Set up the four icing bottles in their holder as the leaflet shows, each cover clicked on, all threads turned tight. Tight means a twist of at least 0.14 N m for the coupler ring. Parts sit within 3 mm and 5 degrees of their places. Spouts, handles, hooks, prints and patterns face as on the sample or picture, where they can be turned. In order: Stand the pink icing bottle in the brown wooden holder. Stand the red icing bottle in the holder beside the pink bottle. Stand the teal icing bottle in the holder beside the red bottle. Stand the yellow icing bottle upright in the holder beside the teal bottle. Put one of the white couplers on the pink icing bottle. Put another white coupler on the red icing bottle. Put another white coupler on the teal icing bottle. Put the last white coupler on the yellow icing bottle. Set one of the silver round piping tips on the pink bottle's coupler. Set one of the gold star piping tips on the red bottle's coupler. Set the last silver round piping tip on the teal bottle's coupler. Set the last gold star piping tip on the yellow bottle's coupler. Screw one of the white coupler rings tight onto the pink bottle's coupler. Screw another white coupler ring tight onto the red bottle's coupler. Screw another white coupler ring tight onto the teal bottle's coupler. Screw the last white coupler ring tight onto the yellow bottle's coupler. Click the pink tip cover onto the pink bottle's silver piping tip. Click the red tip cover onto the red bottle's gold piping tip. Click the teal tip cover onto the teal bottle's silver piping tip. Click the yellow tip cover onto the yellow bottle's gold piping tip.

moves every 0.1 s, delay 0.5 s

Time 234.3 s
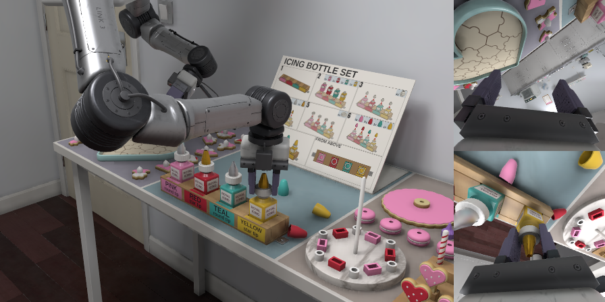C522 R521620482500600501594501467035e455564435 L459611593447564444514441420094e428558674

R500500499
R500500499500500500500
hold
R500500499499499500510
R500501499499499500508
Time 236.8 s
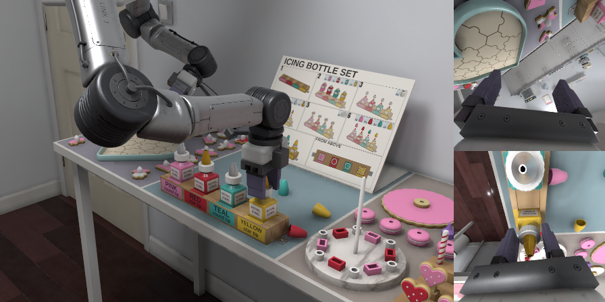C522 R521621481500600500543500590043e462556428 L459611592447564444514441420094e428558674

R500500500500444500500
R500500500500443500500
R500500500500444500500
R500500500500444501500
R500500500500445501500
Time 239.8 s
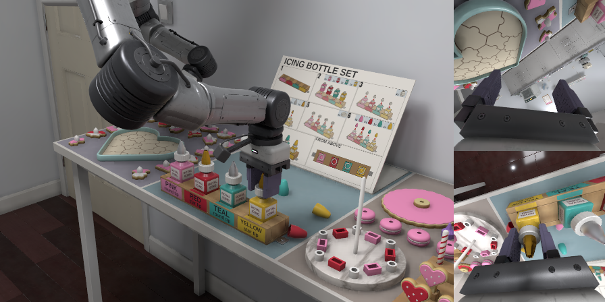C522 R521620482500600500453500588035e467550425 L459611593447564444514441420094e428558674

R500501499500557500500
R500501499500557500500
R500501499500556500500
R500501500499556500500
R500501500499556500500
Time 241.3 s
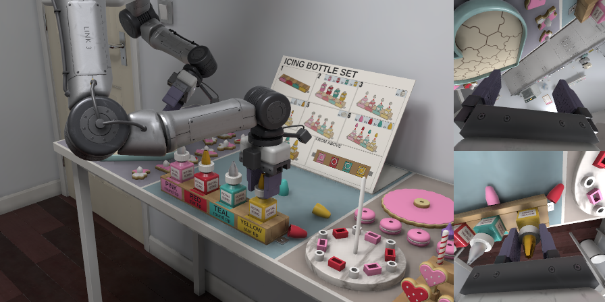C522 R521621481500600501557501418035e446576451 L459611593447564444514441420094e428558674

hold
hold
hold
R500500500500499500510
R500500500500499500508
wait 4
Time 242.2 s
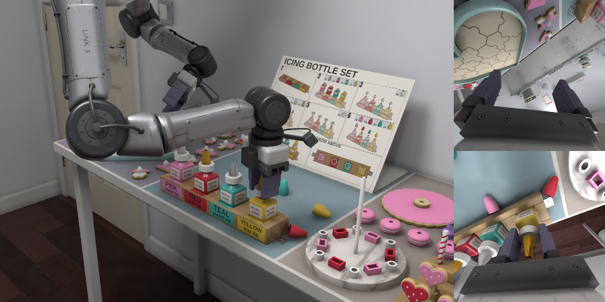C522 R521621482500600500550500413035e445577453 L459611593447564444514441420094e428558674

R500500500500495500500
R500500500500481500500
R500500500500467499500
R501500500500455499500
R500500500500448500500
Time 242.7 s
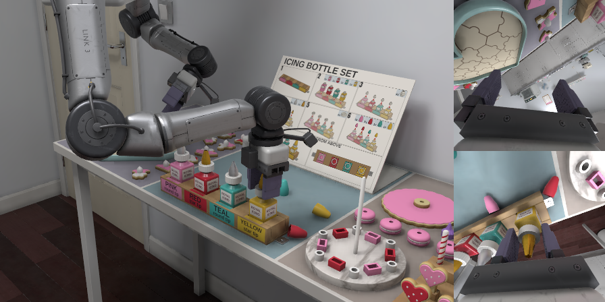C522 R521621481500600500550500414043e445577452 L459611593447564444514441420094e428558674

R500500499500446500500
R500500500500446500500
R500500500500446500500
R500500500500446500500
R500500500500446500500
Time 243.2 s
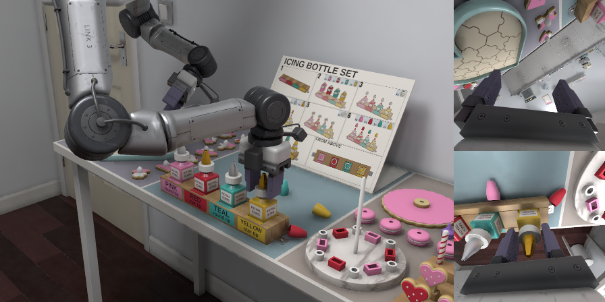C522 R521621482500600500588500452043e450571443 L459611593447564444514441420094e428558674

R500500500500446500500
R500500500500446500500
R500500500500446500500
R500500500500446501500
R500500500500445500500
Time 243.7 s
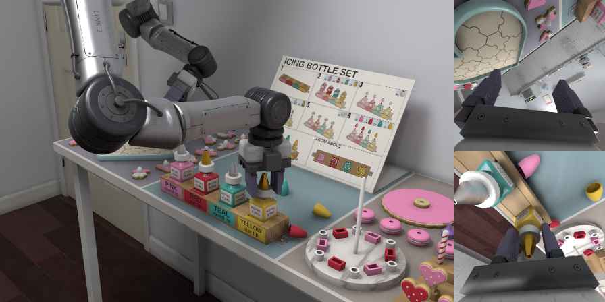C522 R521621481500600500587500549043e457561432 L459611592447564444514441420094e428558674

R500499500500445500500
R500499500500446500500 L500500500
R500500500500446500500
R500500500500446500500
R500500500500445501500
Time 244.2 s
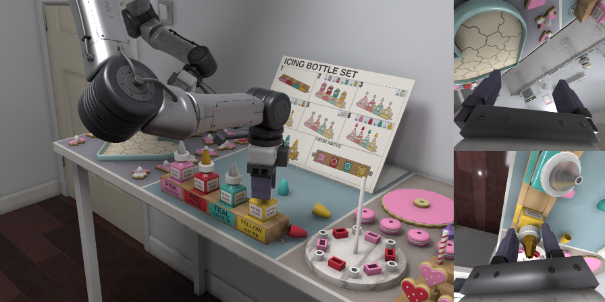C522 R521621482500600500506500600043e464553427 L459611593447564444514441420094e428558674

R500500500500448501500
R500500500500454500500
R500500500500464500500
R500500500500481500500
R500500500500494500500
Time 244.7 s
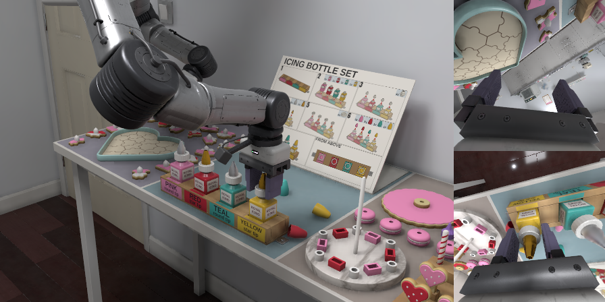C522 R521621481500600500419500558043e471547424 L459611593447564444514441420094e428558674

hold
hold
R500500500500500500484
hold
hold
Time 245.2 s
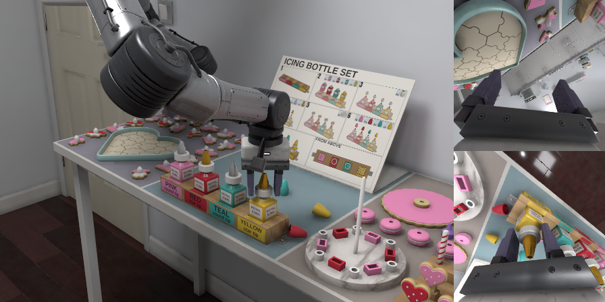C522 R521621481500600500400500499043e473544423 L459611593447564444514441420094e428558674

hold
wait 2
R500500500500505500500
R500500500500519500500
R500500500500534500490
R500500500500545500500
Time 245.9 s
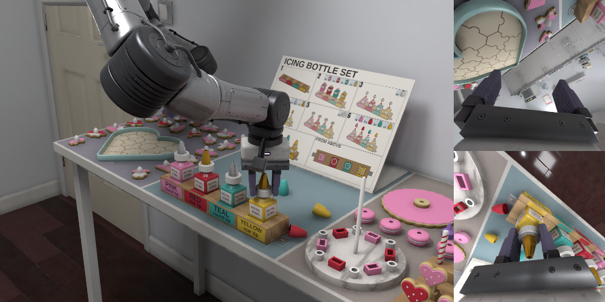C522 R521621482500600500400500499035e473544423 L459611593447564444514441420094e428558674

R500500500500552500500
R500500500500555500500
R500500500500556500500
R500500500500556500500
R500500500500555500500
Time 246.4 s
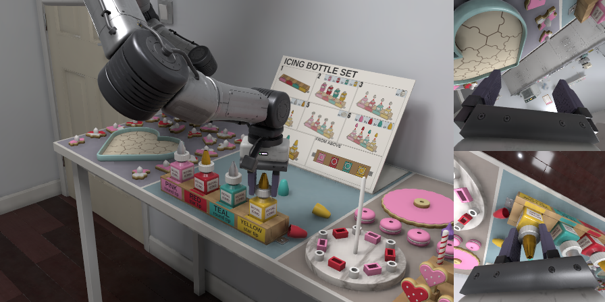C522 R521621482500600500406500533035e471546424 L459611593447564444514441420094e428558674

R500500500500555500500e490511506
R500500500500555500500
R500500499500555500500
R500500499500556500500
R500500500499556500500
